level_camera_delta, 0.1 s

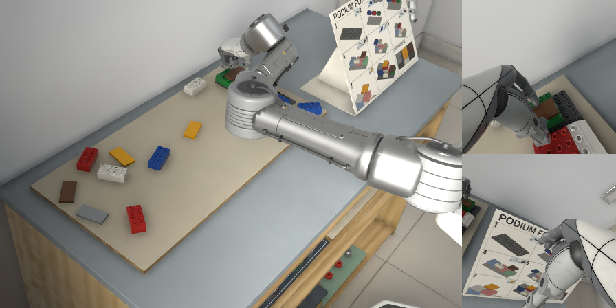R 491 680 1388, 0 100 0, -54 0 84, 104, tips 9 -10 133, 25 112 135, 7 113 135, -11 113 131. L 97 921 1394, 9 99 13, 76 2 -65, 13, tips 16 -30 122, 18 -71 124, 7 -48 68, -11 -47 60. Base. Camera 979, 6 66 75, 100 -9 0

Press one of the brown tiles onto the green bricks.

R500500500500500500500 L499503500498500502487t500492498i501507498m500500500 B500500500
